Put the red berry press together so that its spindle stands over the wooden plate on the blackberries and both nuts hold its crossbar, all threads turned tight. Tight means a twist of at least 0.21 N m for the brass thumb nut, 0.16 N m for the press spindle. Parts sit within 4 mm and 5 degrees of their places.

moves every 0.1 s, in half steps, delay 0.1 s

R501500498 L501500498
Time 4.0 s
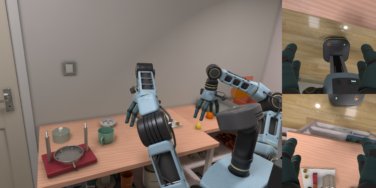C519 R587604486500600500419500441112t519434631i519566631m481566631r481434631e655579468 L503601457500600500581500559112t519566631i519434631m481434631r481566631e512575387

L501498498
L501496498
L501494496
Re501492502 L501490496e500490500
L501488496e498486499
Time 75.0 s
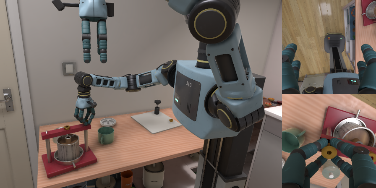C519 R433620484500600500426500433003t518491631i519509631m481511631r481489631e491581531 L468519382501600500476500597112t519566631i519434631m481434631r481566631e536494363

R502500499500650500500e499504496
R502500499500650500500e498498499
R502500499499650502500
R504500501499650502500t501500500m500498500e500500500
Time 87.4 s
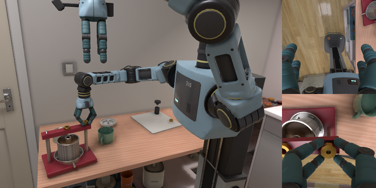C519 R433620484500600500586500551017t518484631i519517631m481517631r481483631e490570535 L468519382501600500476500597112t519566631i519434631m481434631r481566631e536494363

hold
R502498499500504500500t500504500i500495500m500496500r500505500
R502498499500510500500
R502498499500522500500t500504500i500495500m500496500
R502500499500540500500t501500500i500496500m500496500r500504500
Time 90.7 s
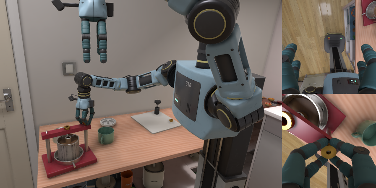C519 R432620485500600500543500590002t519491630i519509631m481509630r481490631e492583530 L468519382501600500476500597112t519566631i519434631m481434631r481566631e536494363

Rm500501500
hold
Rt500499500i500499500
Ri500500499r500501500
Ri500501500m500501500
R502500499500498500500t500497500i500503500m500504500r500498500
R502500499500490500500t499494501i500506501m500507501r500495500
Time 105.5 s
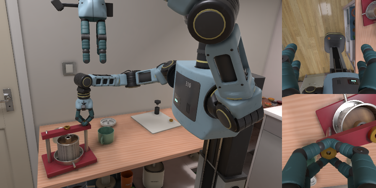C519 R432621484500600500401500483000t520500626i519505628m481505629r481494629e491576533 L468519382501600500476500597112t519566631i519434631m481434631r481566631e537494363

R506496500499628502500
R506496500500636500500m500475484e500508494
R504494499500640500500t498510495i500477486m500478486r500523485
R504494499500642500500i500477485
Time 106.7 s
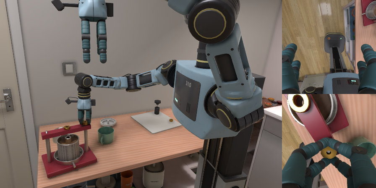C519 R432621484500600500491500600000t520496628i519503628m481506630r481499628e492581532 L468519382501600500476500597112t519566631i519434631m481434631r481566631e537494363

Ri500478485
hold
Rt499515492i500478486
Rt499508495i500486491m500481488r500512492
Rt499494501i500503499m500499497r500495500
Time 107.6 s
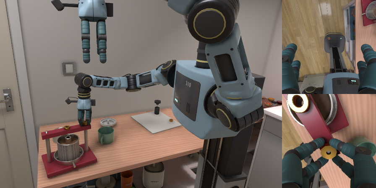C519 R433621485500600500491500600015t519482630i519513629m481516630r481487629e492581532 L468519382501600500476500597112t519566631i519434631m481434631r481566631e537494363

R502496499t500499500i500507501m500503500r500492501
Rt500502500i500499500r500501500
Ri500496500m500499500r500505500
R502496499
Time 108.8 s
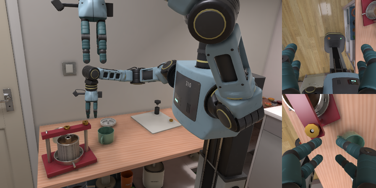C519 R441614497499600500482500598025t519480631i519520631m481520631r481480631e498573542 L468519382501600500476500597112t519566631i519434631m481434631r481566631e536494363

R594538632501476498500
R594540632501474498500
R594538630501474498500
R594538630501476498500
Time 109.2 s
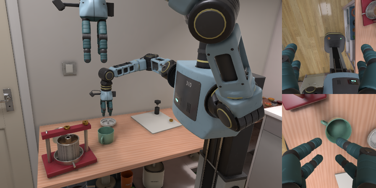C519 R456622519499600500468500595025t519480631i519520631m481520631r481480631e518553557 L468519382501600500476500597112t519566631i519434631m481434631r481566631e536494363

R594538632500476500500
R594538632500476500500
R598538632500476500500
R602538626502476501500
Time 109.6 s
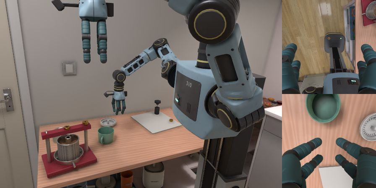C519 R472628541500600500454500589025t519480631i519520631m481520631r481480631e532531557 L468519382501600500476500597112t519566631i519434631m481434631r481566631e536494363

R610540618502474501500
R617540610502474499500
R625540602502474499500
R630540593502474499500
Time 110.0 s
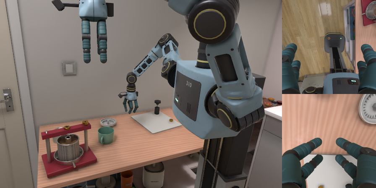C519 R490636561499600500442500582025t519480631i519520631m481520631r481480631e541524555 L468519382501600500476500597112t519566631i519434631m481434631r481566631e536494363

R639540583502474499500
R643540574501474498500
R647538568500476500500
R649540563500476500500
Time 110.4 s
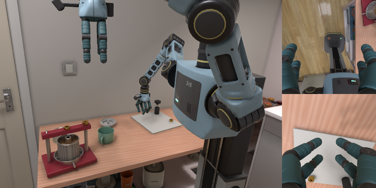C519 R512643575499600500431500572025t519480631i519520631m481520631r481480631e549524554 L468519382501600500476500597112t519566631i519434631m481434631r481566631e536494363

R651540561502476499500
R652540559502474499500
R650538559501474498500
R646538558501476498500
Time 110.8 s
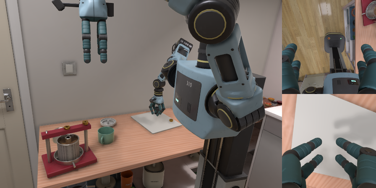C519 R537650586499600500421499562025t519480631i519520631m481520631r481480631e562529553 L468519382501600500476500597112t519566631i519434631m481434631r481566631e536494363

R631534550501478498500
R613530542501482498500
R583520530501486498500
R555512520
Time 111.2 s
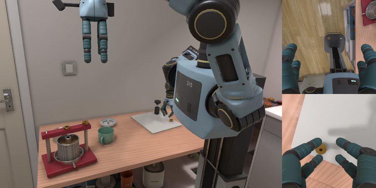C519 R559656594499600500414499552025t519480631i519520631m481520631r481480631e576540550 L469519382501600500476500597112t519566631i519434631m481434631r481566631e536494363

R528504510
R513500504502498499500
R504500501
hold
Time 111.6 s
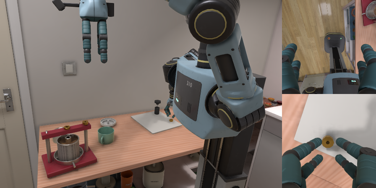C519 R564657596500600500413500549025t519480631i519520631m481520631r481480631e579544549 L468519382500600500476500597112t519566631i519434631m481434631r481566631e536494363

R501498498500500500500
R501498498
hold
R501504498
R501514496
R502526494
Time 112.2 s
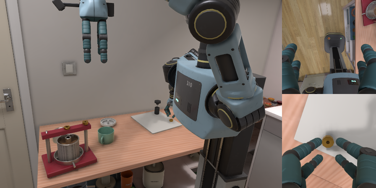C519 R564657596500600500413500549025t519480631i519520631m481520631r481480631e579544549 L468519382500600500476500597112t519566631i519434631m481434631r481566631e536494363

R504538495
R501542496
R502538499
R501528498
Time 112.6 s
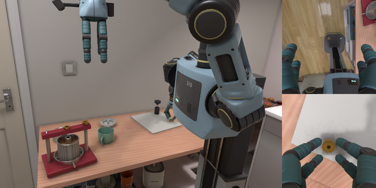C519 R564663596500600500413500549025t519480631i519520631m481520631r481480631e578548549 L468519382500600500476500597112t519566631i519434631m481434631r481566631e536494363

hold
hold
hold
hold
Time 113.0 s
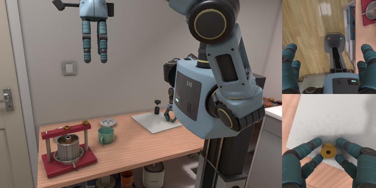C519 R564666596500600500413500549025t519480631i519520631m481520631r481480631e578551550 L468519382500600500476500597112t519566631i519434631m481434631r481566631e536494363

hold
Rt500505500i500494500m500494500r500505500
R502500499498500499500i500490500m500490500
Rt500505500i500495500m500495500r500505500
Rt500506500i500495500m500495500r500505500
Rt500505500i500497500m500497500r500505500
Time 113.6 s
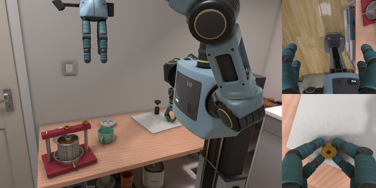C519 R564666596500600500413500549013t519484631i519514631m481514631r481484631e578551550 L468519382500600500476500597112t519566631i519434631m481434631r481566631e536494363

R501498498t500501499i500498499m500498499r500502499
Rt500504498i500493497m500493497r500506497
Rt500506497i500489496m500489496r500510496
Rt500508497i500487495m500487495r500512495
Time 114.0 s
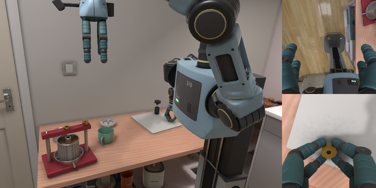C519 R564666596500600499413500549007t519488631i519511631m481511631r481488631e578551550 L468519382500600500476500597112t519566631i519434631m481434631r481566631e536494363

Ri500490496
Rt500506498i500491496r500509496
hold
hold
Rt499505498r500510496
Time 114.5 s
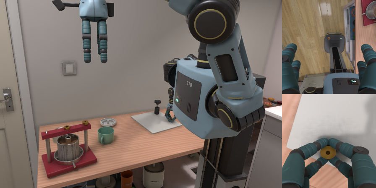C519 R564666596500600499413500549000t519492629i519506629m481506629r481491629e578551550 L468519382500600500476500597112t519566631i519434631m481434631r481566631e536494363

hold
hold
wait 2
R501496498
R501486498
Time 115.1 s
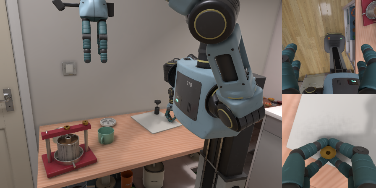C519 R564666596500600499413500549000t519492629i519506629m481506629r481492629e578551550 L468519382500600500476500597112t519566631i519434631m481434631r481566631e536494363

R501472498500496500500
R493448494500482500500
R479426486502466501500e500432492
R448414471502448501500e471404500
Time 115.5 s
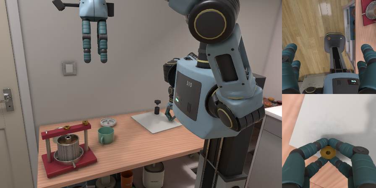C519 R564663596500600499412500547000t519492629i519506629m481506629r481492629e578548549 L468519382500600500476500597112t519566631i519434631m481434631r481566631e536494363

R416416451499434502500e456398502
R385430436498424501500e451416503
R369444426498420501500e454436502
R362454424500418500500e453452503
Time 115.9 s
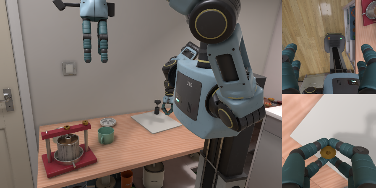C519 R552649590500600500401500515000t519492629i519506629m481506629r481492629e573532549 L469519382500600500476500597112t519566631i519434631m481434631r481566631e536494363

R362456422499418502500e453462505
R362456422499418502500e452474507
R362456422498420501500e454484510
R360458421498418501500e453496514
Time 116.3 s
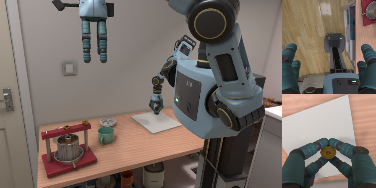C519 R529641577500600500405500468000t519492629i519506629m481506629r481492629e565524550 L468519382500600500476500597112t519566631i519434631m481434631r481566631e536494363

R362458424499420502500e456506517
R362458424499420502500
R363456424499420502500
R364456422499420502500
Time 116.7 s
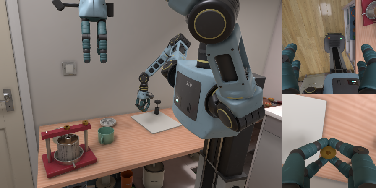C519 R505634565501600500430500429000t519492629i519506629m481506629r481492629e557524552 L468519382500600500476500597112t519566631i519434631m481434631r481566631e536494363

R365456420499420502500
R368458417499420502500
R369458411499420502500
R375460405499420502500
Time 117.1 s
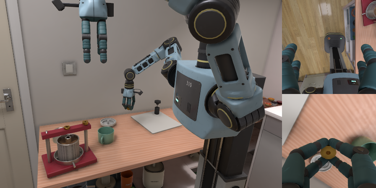C519 R482627552501600500470500405000t519492629i519506629m481506629r481492629e546530557 L468519382500600500476500597112t519566631i519434631m481434631r481566631e536494363

R379462397499420502500
R386464389499420502500
R392466382499420502500
R397468378499422504500
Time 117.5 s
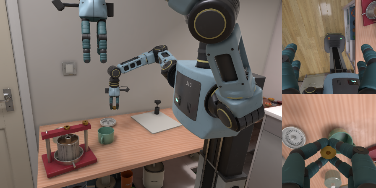C519 R461621536501600500517500401000t519492629i519506629m481506629r481492629e530543559 L468519382500600500476500597112t519566631i519434631m481434631r481566631e536494363

R403470373499422504500
R406472370499424502500e377594436
R409472366499422502500
R409472366499422502500
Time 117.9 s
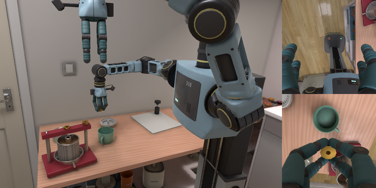C519 R443616515500600500558500419000t519492629i519506629m481506629r481492629e510560553 L468519382500600500476500597112t519566631i519434631m481434631r481566631e536494363

R409472364499422502500
R409472366499424502500
R411472367501424502500
R410474369501424504500
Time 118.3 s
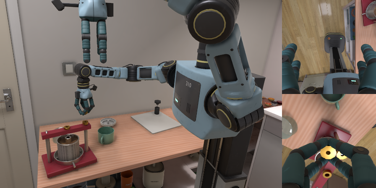C519 R427612493501600499588499453000t519492629i519506629m481506629r481492629e490569536 L468519382500600500476500597112t519566631i519434631m481434631r481566631e536494363

R414474372501426504500
R422476385501432504500
R434480402501442504500
R452484428501458504500
